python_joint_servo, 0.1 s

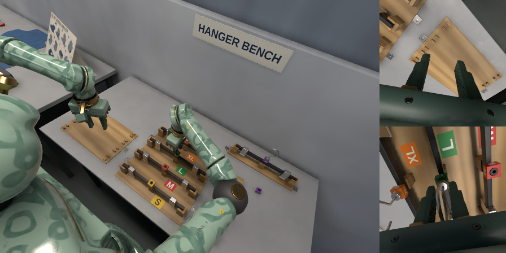R joints 92 20 -80 89 -140 120 118, 525 -72 117, 0 -1 -100, -100 3 0, 21. L joints 133 52 -108 131 140 -100 136, 373 201 210, 0 0 -100, -50 87 0, 40. Torso joints 265. Base. Camera 168 -259 751, 60 26 -76, 53 -83 14
right.servo_j([1.603, 0.353, -1.399, 1.546, -2.437, 2.090, 2.059])
right.gripper.move(0.021)
left.servo_j([2.314, 0.911, -1.893, 2.293, 2.448, -1.747, 2.369])
left.gripper.move(0.040)
torso.move(0.265)
base.move(0.000, 0.000, 0.000)

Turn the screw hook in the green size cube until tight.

right.servo_j([1.647, 0.361, -1.459, 1.546, -2.347, 2.013, 1.678])
right.gripper.move(0.045)
